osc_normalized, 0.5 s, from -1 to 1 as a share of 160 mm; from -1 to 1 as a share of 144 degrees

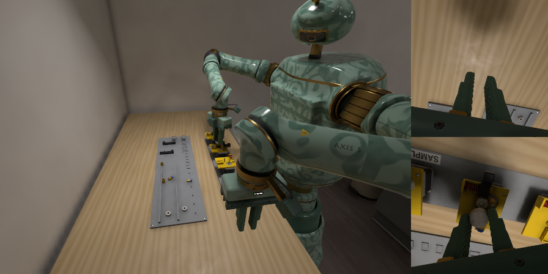R 378 -110 85, 0 0 -100, -44 90 0, 25. L 430 365 147, 0 0 -100, 100 0 0, 16. Base. Camera 567 620 495, -16 -87 -47, -99 17 1

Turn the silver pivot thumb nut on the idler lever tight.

[0.000, -0.005, -0.002, 0.000, 0.000, -0.326, 0.99, 0.000, 0.000, 0.000, 0.000, 0.000, 0.000, 0.71, 0.000, 0.000, 0.000]
